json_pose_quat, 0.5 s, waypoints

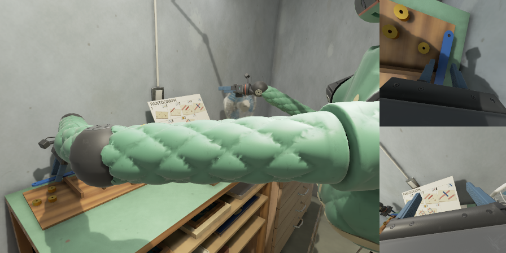R 624 -667 1182, 100 -3 -7, -5 -97 -23, 110. L 1070 131 924, 28 25 -93, 91 -39 17, 39. Camera 308 676 1345, 35 -89 -28, -93 -37 0
{"right": {"position": [0.624, -0.667, 1.182], "rotation": [0.069, -0.726, 0.097, -0.677], "gripper": 0.110}, "left": {"position": [1.070, 0.131, 0.924], "rotation": [0.024, -0.811, -0.553, -0.191], "gripper": 0.039}}

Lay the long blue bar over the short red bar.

{"right": {"position": [0.623, -0.667, 1.183]}, "left": {"position": [1.072, 0.134, 0.918], "gripper": 0.000}}
